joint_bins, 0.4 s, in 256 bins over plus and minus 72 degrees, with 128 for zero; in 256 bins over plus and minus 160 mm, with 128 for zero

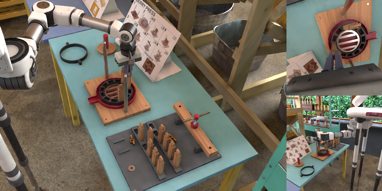R joints -67 92 95 110 89 84 47, 702 98 128, 0 -1 -100, -100 0 0, 6. Torso joints 682. Base. Camera 276 -909 1135, 31 61 -73, 91 -42 3

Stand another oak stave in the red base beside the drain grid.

128 128 128 128 128 128 128 38 128 128 128 128
